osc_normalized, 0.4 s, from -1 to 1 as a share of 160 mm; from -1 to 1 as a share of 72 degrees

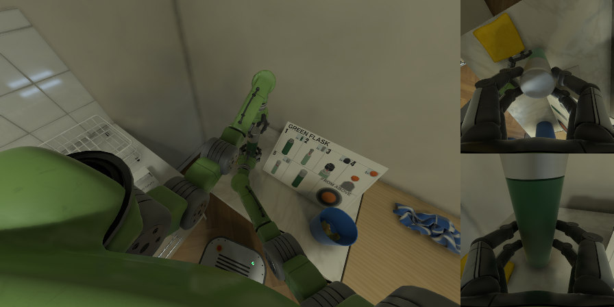R 624 97 82, 97 4 -25, 5 -100 0, 53, tips 19 -35 146, 18 34 146, -18 33 146, -18 -33 146. L 633 98 222, 0 0 -100, 76 -65 0, 43, tips 19 29 146, 18 -30 146, -18 -29 146, -18 30 146. Base. Camera 102 26 780, 54 20 -82, 35 -94 0

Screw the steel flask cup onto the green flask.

[0.000, 0.000, 0.000, 0.000, 0.000, 0.000, 0.40, 0.001, 0.009, -0.002, 0.006, -0.003, -0.002, 0.006, -0.007, -0.006, 0.006, 0.008, 0.000, -0.002, 0.005, 0.000, 0.000, 0.001, -0.154, 0.56, 0.000, 0.000, 0.000, 0.000, 0.000, 0.000, 0.000, 0.000, 0.000, 0.000, 0.000, 0.000, 0.000, 0.000, 0.000]
